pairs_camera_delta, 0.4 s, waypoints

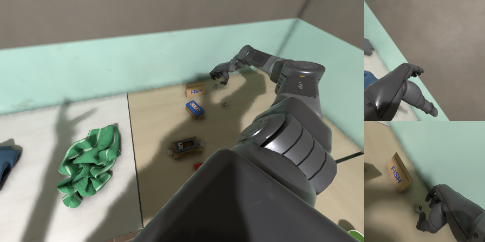R 206 -223 860, -3 61 79, -75 -53 38, 19, tips 17 23 106, 17 70 107, 7 44 74, -10 40 66, -22 39 60. L -472 57 85, 35 -79 51, 93 35 -11, 96, tips 15 12 123, 21 -106 124, 4 -106 125, -13 -107 122, -28 -104 102. Base. Head -46 52. Camera 1392, 2 -61 -80

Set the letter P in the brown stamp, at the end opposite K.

R: position x=+0 y=+2 z=+7 rotation rx=+0.0 ry=+0.6 rz=+0.4 thumb thumb_x=+0 thumb_y=+0 thumb_z=+0 index index_x=+0 index_y=+0 index_z=+0 middle middle_x=+0 middle_y=+0 middle_z=+0 little little_x=+0 little_y=+0 little_z=-1 | L: position x=+0 y=+0 z=+0 rotation rx=+0.2 ry=+0.1 rz=+0.0 | base forward=+0 left=+0 turn_left=+0.0
